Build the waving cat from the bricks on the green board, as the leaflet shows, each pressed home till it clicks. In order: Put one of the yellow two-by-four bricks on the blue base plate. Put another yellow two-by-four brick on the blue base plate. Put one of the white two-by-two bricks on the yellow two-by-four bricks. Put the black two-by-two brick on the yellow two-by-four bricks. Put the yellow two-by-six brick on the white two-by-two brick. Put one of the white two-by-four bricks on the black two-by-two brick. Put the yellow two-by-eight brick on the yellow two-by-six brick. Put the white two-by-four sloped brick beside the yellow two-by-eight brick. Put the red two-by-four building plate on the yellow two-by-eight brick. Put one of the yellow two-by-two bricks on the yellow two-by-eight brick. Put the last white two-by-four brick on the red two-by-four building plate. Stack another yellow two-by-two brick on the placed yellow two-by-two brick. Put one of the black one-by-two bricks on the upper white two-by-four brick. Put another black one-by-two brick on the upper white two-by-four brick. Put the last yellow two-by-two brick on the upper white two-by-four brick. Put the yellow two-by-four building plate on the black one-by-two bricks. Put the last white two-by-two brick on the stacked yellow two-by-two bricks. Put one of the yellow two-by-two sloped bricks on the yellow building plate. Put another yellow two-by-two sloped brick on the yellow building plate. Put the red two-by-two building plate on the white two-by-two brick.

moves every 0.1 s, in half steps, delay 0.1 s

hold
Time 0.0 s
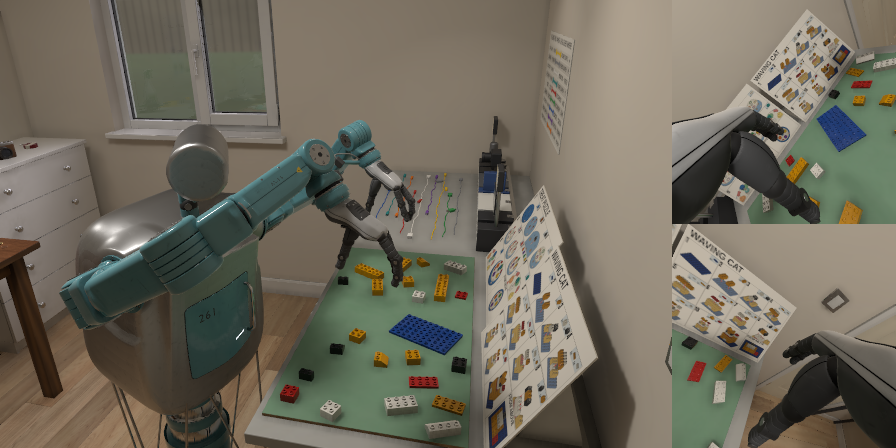C523 R511610460500600500585500448096t515488623i524605624m506606625e441581421 L530626569500600500415500552096t515512623i521394624m504394625e480625627

hold
Ri501500500
Ri502500500m501500500
Rm502500500
Rm502500500
hold
Ri501500500
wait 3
R500502500 L500502500
Re498494499 Le492492503
Re496490498 Le488486505
R500500500e496486498 Le485482508
Re496488498 Le483482507
Re496484498 Le482480509
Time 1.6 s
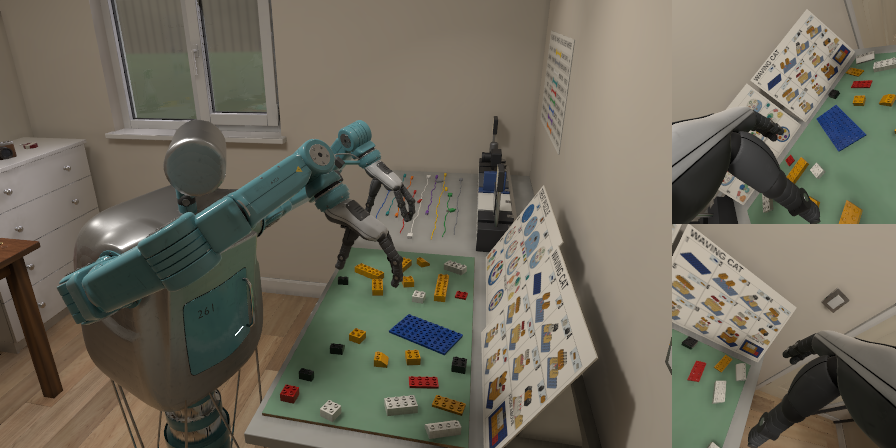C523 R511611460500600500585500448096t515488623i524605624m506606625e441579421 L530626569500600500415500552096t515512623i521394624m504394625e478623628

Re496482498 Le480476508
Re495478497 Le477470511
Re495478497 L500502500e475468510
R500504500e494478499 Le475468510
Re494478499 Le478466509
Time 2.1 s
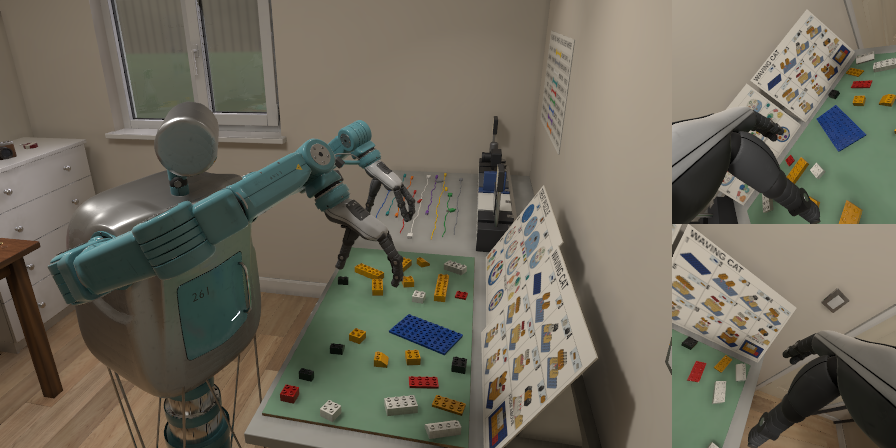C523 R511610460500600500585500448096t515488623i524605624m506606625e440574420 L530626569500600500415500552096t515512623i521394624m504394625e473616630

Re496478500 Le480468508
Re496478500 Le480466508
Re496476500 Le480462508
Re496476500 Le480460508
R500500500e495474502 Le480458508
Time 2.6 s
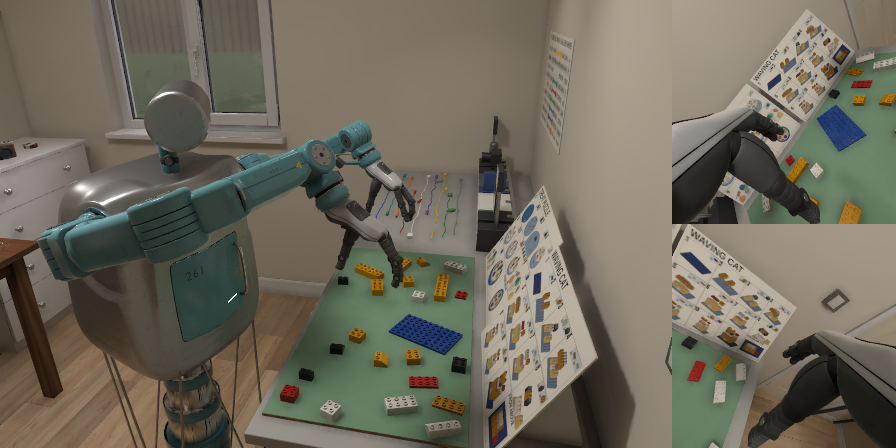C523 R511611460500600500585500448096t515488623i524605624m506606625e438568421 L531626568500600500415500552096t515512623i521394624m504394625e468607633

Re495476502 Le483462507
Re497480501 Le488466505
R500500500e497484501 Le491472505
R500498500e497484501 L500498500e491476505
Re497488501 Le494478504
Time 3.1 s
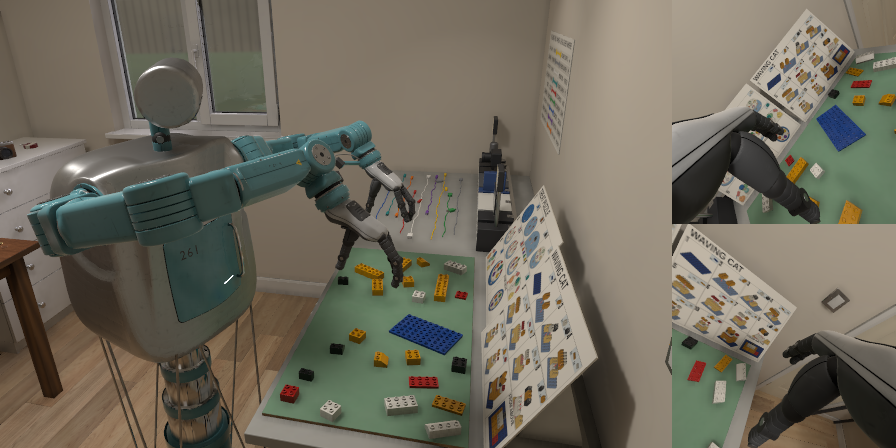C523 R511611460500600500585500448096t515488623i524605624m506606625e437563421 L531626568500600500415500552096t515512623i521394624m504394625e464597634

Re499490502 Le495482502
R500498500 L500498500
hold
hold
R500498500
